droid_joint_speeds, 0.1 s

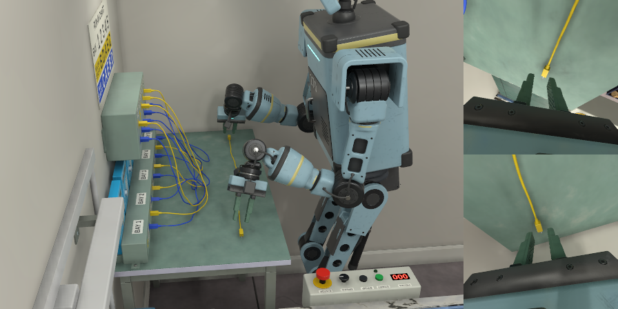R joints 10 10 3 115 -18 -109 83, 348 -401 46, 7 -46 -89, 100 -3 9, 26. L joints 8 -3 -16 116 -34 -105 96, 362 249 50, 24 45 -86, -96 2 -26, 26. Torso joints 512. Base. Camera 489 1644 982, -6 -89 -46, -100 8 -2

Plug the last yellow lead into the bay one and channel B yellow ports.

[0.10, 0.00, -0.03, -0.30, -0.03, -0.05, -0.01, 0.77, 0.13, -0.05, 0.18, -0.27, 0.10, -0.11, -0.23, 0.77, -0.001, 0.000, 0.000, 0.00]
